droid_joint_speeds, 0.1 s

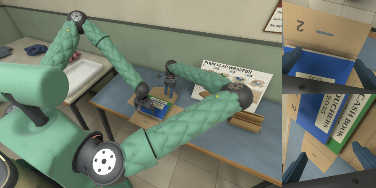R joints 106 43 -117 99 -62 99 -76, 710 -264 89, -50 -14 -85, 67 55 -49, 94. L joints 122 3 -119 121 102 -52 104, 507 -169 81, 8 -3 -100, 5 100 -2, 110. Torso joints 563. Base. Camera -29 -444 830, 63 35 -70, 45 -89 -4

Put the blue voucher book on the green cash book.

[0.02, 0.25, 0.07, 0.23, -0.35, -0.13, -0.57, 0.14, -0.18, -0.13, -0.12, -0.11, -0.20, 0.08, 0.10, 0.00, 0.002, 0.000, 0.000, 0.00]
